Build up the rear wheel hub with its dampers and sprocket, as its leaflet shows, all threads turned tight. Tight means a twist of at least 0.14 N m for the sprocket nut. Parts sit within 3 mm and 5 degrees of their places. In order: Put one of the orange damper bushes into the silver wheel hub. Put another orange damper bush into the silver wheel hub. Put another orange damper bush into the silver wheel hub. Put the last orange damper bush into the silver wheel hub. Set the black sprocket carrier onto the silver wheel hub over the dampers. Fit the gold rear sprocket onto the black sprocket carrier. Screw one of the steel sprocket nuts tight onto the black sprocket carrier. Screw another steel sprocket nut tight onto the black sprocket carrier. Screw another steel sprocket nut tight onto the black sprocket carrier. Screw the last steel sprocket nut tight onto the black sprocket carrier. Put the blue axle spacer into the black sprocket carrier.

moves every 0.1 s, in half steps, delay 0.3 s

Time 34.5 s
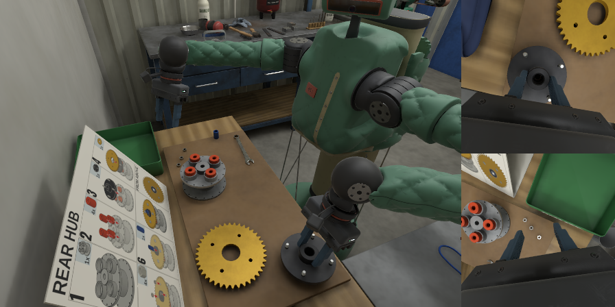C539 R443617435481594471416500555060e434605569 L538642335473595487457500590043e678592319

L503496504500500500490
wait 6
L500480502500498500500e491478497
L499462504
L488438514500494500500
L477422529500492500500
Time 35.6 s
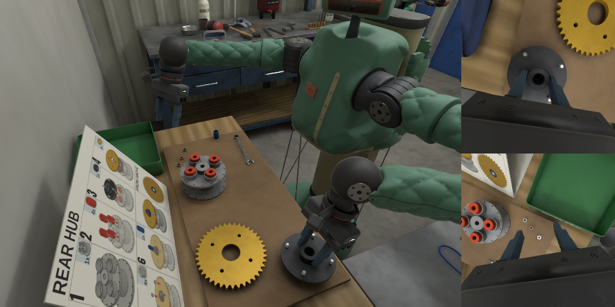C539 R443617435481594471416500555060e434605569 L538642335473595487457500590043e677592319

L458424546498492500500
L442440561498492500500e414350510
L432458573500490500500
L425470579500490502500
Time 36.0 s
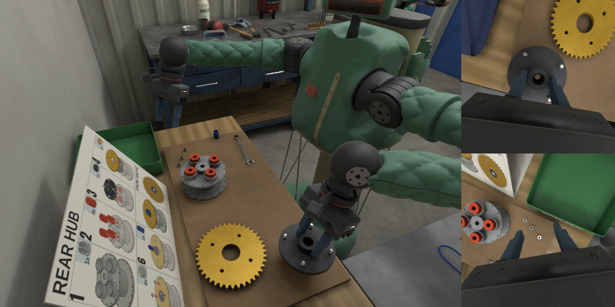C539 R443617434481594471416500555060e434605569 L535630338474595486453500588043e671572320

L425478579500492502500
L423478581500492502500
L423478579500492502500e373414529
L423478579500492500500e370424534
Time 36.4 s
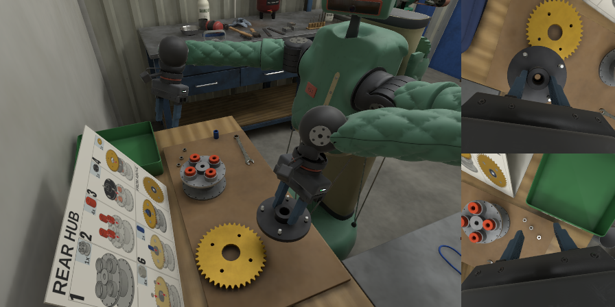C539 R443617435481594471416500555060e434605568 L520623353475595484447500585043e649544324

L421478581500492500500e367430540
L423478581500490500500e372436546
L421476581500490502500e375462537
L425478581500492502500e378506512
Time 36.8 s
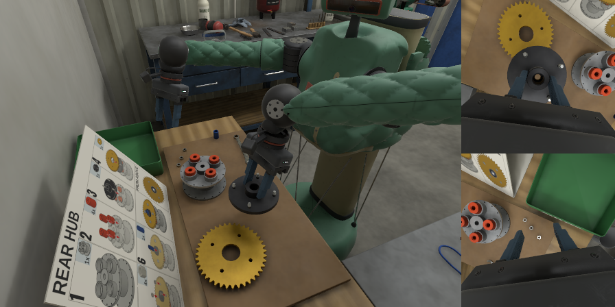C539 R443617435481594471416500555060e434605568 L504620369476596483442500582043e625527332

L425480579500492502500e376528502
L424482575500490502500e377534504
L428488572500492502500e383522517
L438496564500492502500e398506531
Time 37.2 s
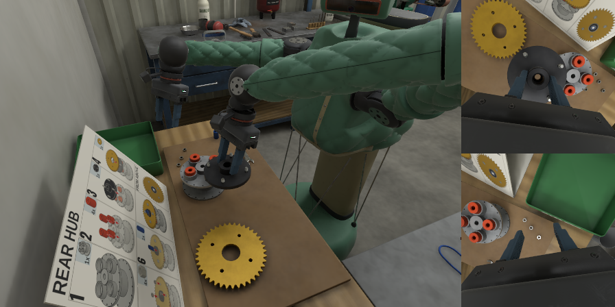C539 R443617435481594471416500555060e434604568 L488617386477595481437500578043e602524336

L463508541e429502525
L489518518e459510509
L504514501
L506504497500498500500
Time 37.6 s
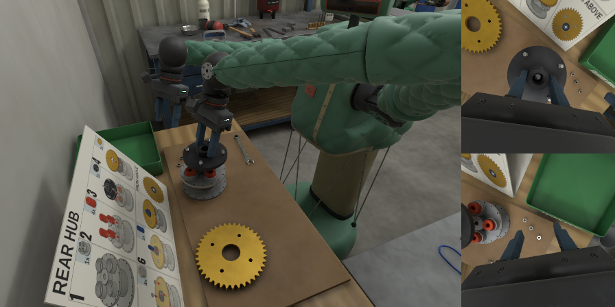C539 R443617435481594471416500555060e434604568 L474616399478595480432500574043e584525341

hold
hold
hold
hold
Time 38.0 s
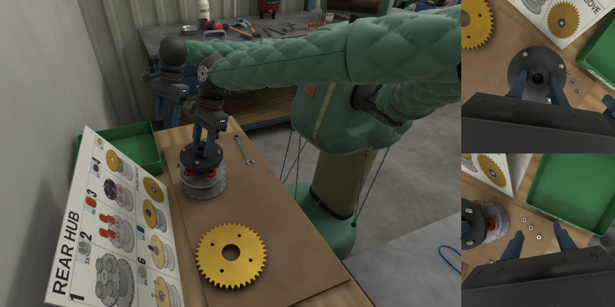C539 R443617435481594471416500555060e434604569 L473619400478595480432500573043e583525341

hold
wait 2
L502496500
hold
hold
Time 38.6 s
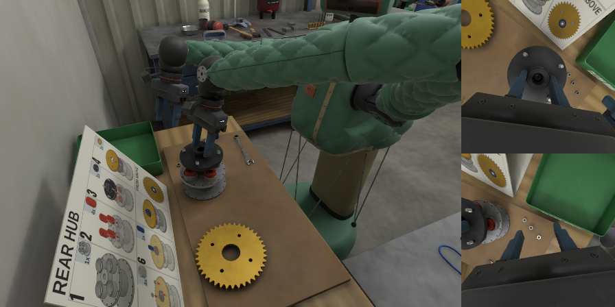C539 R443617435481594471416500555060e434604568 L473619400478595479431500573043e583525341

hold
L502500500500502500500
L502508500
L502516500
L502520502
L502520502
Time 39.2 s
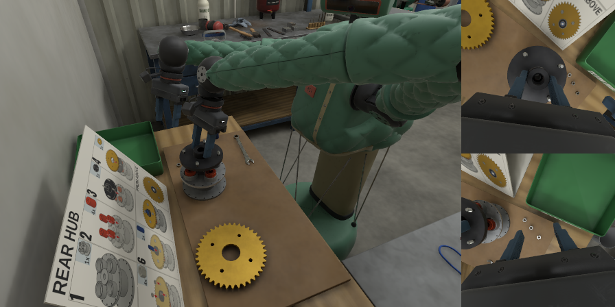C539 R443617435481594471416500555060e434604568 L473620400478595480432500573043e582526341

L502518502
hold
hold
hold
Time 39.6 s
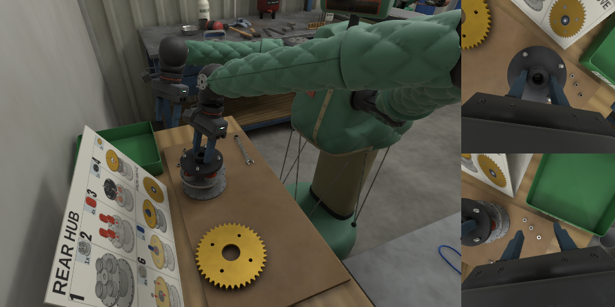C539 R443617435481594471416500555060e434604568 L473625400478595480432500573043e580527341

L502502500500500500517
hold
hold
hold
R504498497 L502494502e491514496
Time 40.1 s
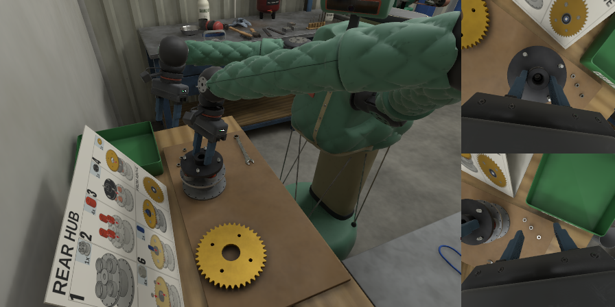C539 R443617435481594471416500555060e434604568 L473626400478595480432500573045e580527341

R512496490 L504478501
R524496475500498500500 L504462497
R540496454502496500500e494494444 L507446480508494497500
R554498437502496500500 L513448457515488491500e528518475
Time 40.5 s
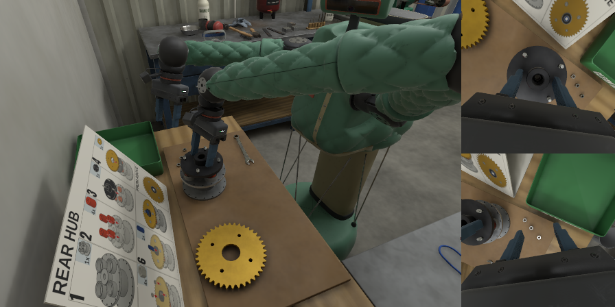C539 R443618434481594471416500555060e434605567 L473625399478595480432500573060e581528340

R565498421502496500500 L516474422518484489500e537540459
R570502414502494500500 L518512399518484487500e536558453
R573500411500494500500 L518528389518484487500e536562451
R574498413500494500500 L519530391516484489500e532560453
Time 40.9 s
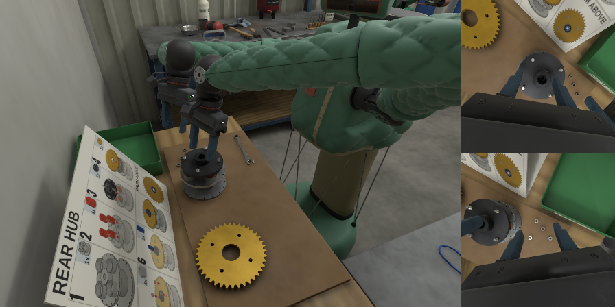C539 R453617422482594472415500552060e433603554 L475617391484598486427498569060e589529336

R574496415500494500500 L521528391516484489500e531558458
R574496415500494500500 L521528392516484489500e522556465
R572500418500494500500 L519530393516486489500e519558468
R568500418500494498500 L516526396516486489500e511552474
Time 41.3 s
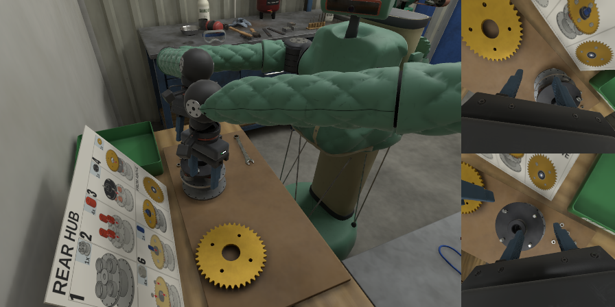C539 R468618404484595472413499549060e434600532 L478623368493600497420496560060e598541326

R572498416500494498500 L517528391516484487500e506550477
R570498418500494500500 L517528395516484487500e498528488
R572498418500494500500 L519528393516486489500e491514496
R571502420500494500500 L518526397516486489500e487520494
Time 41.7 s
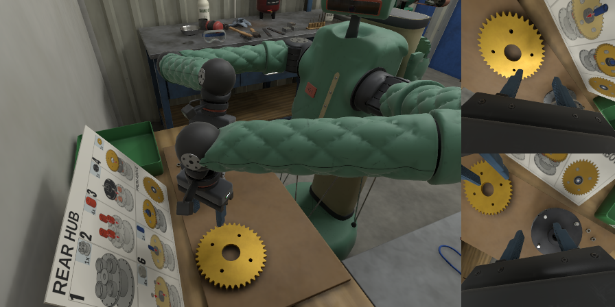C539 R482618386486595472411500545060e439599511 L482630346502600510414497550060e604551320

R567516423500494500500 L515532406514486489500
R560532430500494500500 L514538420514486489500e465520498
R542554452500494498500 L508538456509490492500e462510503
R526570473500494498500 L502532487e466510502
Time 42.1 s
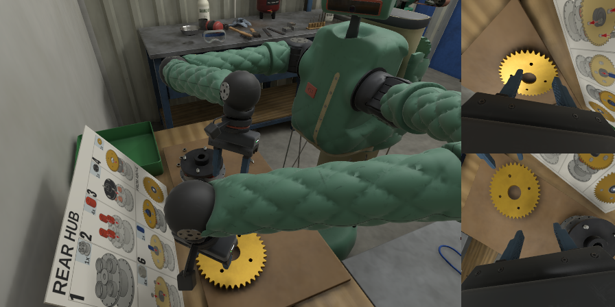C539 R497620369487595472409499541060e447597492 L486637324508597522409498541060e605555319

R511578492 L501518504500498498500
R506576499500496500500
R503558504
R503542504500498500500
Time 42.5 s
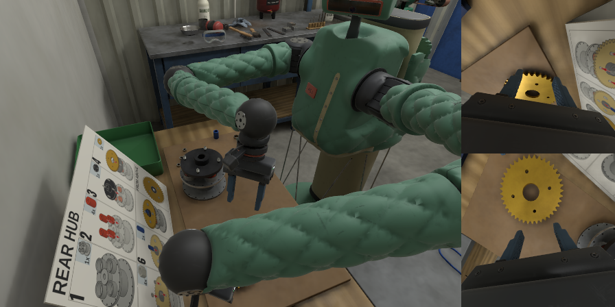C539 R503634361489596473407500538060e450605485 L486644318511596527407500536060e602555319

R500518502
hold
hold
L501496504
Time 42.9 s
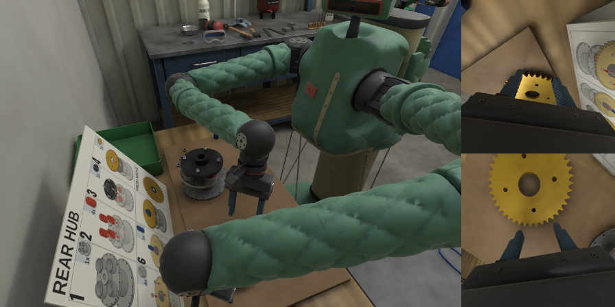C539 R503644361489596473407500536060e450610485 L487644317511596527407500536060e603555319

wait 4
L501496504
L499496504
hold
L501496504
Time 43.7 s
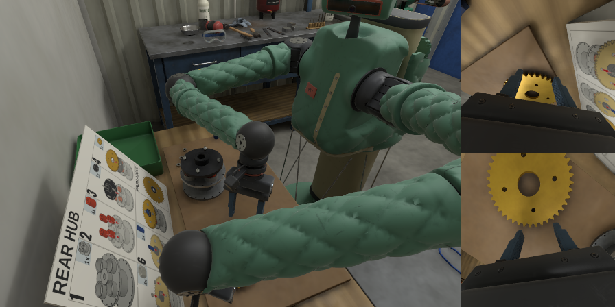C539 R503644361489596473407500536060e450610486 L486644318511596527407500536060e602555319

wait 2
R501512504 L501510504
R500526502 L501524504
R498532498 L501530508
R497522492 L504522509
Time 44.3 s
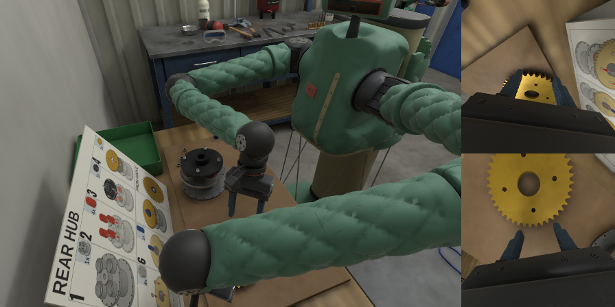C539 R503644361489596473407500536060e450610486 L486644318511596527407500536060e602555319

R496512491 L507512515
R498502490 L507502515
R499496494 L506494511
hold
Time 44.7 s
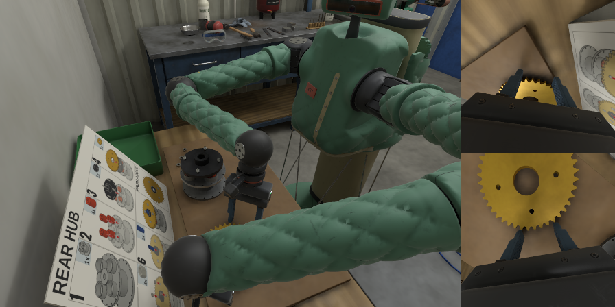C539 R502650360489596473407500536060e450613485 L486650319511596527407500536060e601557319

R497496496 L502496512502500500500
hold
R497494496 L502494512
R495482497498498500500 L504482509502498500500
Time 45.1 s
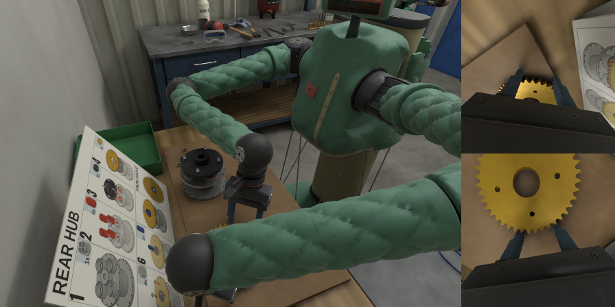C539 R502650359489596474407500536061e451613485 L487650320510596526407500536060e602556319

R495466497498496500500 L504464509
R496440499496494501500 L506440511504494499500e498496502
R494420501496494501500 L506420513504492499500e503490504
R488404512496490501500 L504404522502490500500e503480508
R480396526496488501500 L500396535502490500500e500472512
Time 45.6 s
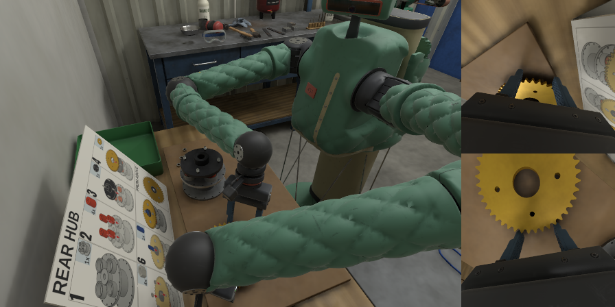C539 R502647359490596474406500535061e450610485 L487646319510596526406500535060e604554319

R472406550496486501500 L492406558504488499500
R464422570498486500500 L486424580504486499500
R459448587498488498500 L479448597502488500500
R457468597498488498500 L475468608502490500500e464478517
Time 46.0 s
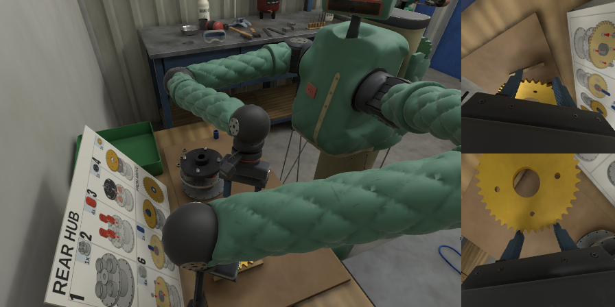C539 R499628363491596473404500528061e447601490 L487628323508596527404500529060e607547322

R455486602498490500500 L474484613504490499500e458486514
R457494601498490500500 L472490613504490499500e452488515
R459496599496490501500 L474494613504492499500e449486520
R457496601498490500500 L474496614504490499500e445484522
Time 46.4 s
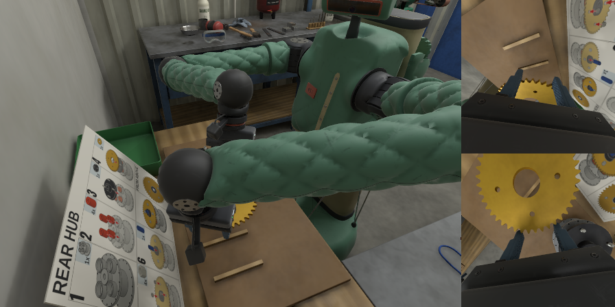C539 R491619382495596472402500520061e440600509 L483619341506596527402500520061e604540326

R457496601498490500500 L474494613504490499500e443482525
R459494597498490500500 L473494611504492499500e442484525
R468500579498492500500 L478498593502494500500e447490522
R475506562498494502500 L485504574502494500500
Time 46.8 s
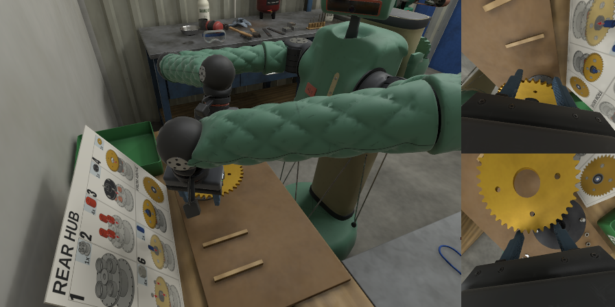C539 R482619403497596472401500513061e434603531 L477619361504596528401500512060e596535330

R484512535 L491510550
R493516518 L496516533
R499510504
L501502514504500499500
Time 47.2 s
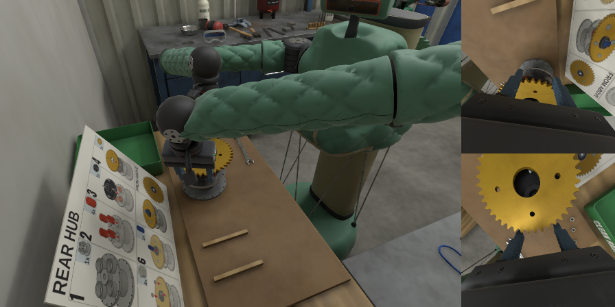C539 R476620419498596472400500507061e433606546 L472620377502596527400500507060e590531334

hold
hold
L502494512
hold
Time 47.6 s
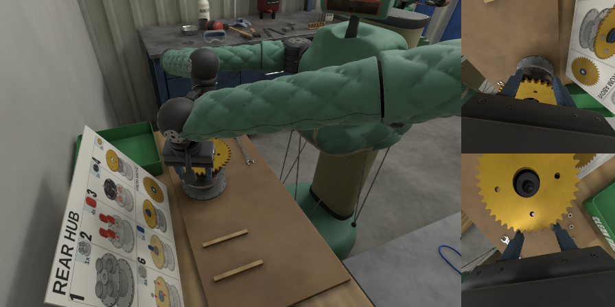C539 R475623421498596472400500508061e433607548 L472623379502596528400500507060e589532335

R501498496
R501504496 L502502512
R502510498 L500510512
R502514498 L500514512
R501516496 L500516512
